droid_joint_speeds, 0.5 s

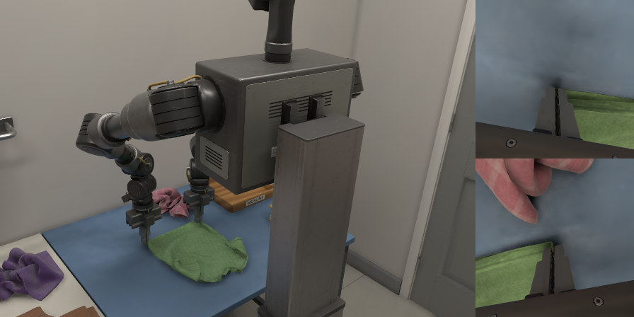R joints 66 -1 -124 57 -48 -3 -30, 499 -63 824, 0 4 -100, 6 -100 -4, 2. L joints 67 13 -123 71 -48 -10 -25, 485 161 826, 0 -1 -100, 6 -100 1, 2. Torso joints 945. Base. Camera -767 727 1755, 72 -55 -41, -59 -81 4

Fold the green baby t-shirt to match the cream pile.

[0.01, 0.23, 0.08, 0.20, 0.18, 0.04, -0.08, 0.77, 0.00, 0.00, 0.00, 0.00, 0.00, 0.00, 0.00, 0.98, 0.000, 0.000, 0.000, 0.000]
